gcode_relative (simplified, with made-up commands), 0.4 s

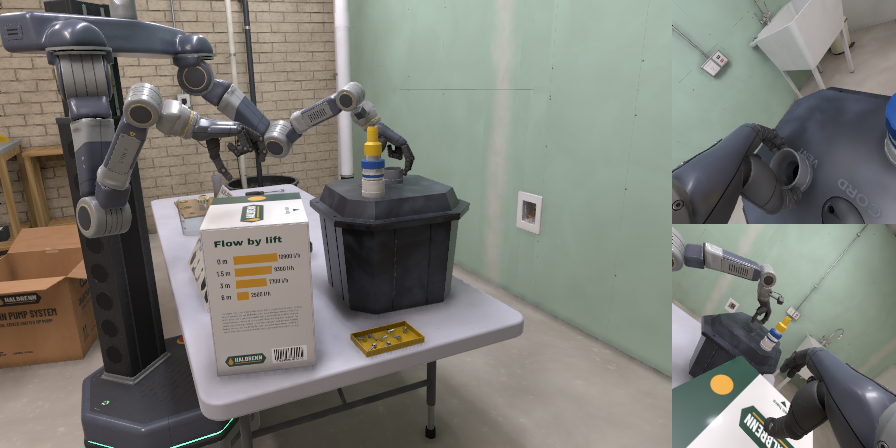R 420 -141 935, 30 29 -91, 66 63 42, 67, tips 15 6 125, 24 88 125, 7 87 125, -10 40 66, -21 39 59. L 655 271 854, 0 0 -100, -96 -27 0, 52, tips 15 -14 124, 24 -80 126, 7 -80 125, -10 -41 61, -21 -40 55. Base. Camera 978 -1086 1107, -33 90 -28, 94 33 -4

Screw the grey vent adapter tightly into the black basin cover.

T1 G91 G1 X0.0 Y0.4 Z0.1 A0.0 B0.0 C0.0 S67.0
T2 G91 G1 X0.3 Y1.1 Z0.5 A0.0 B0.4 C-45.6 S36.9
